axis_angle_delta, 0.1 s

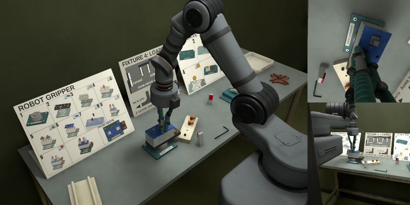R 535 12 124, 1 0 -100, 53 85 0, 9. Base. Camera -95 592 884, 61 -52 -59, -65 -76 -1

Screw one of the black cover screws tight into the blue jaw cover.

position: 0.1 0.0 -0.3; gripper: 0.0
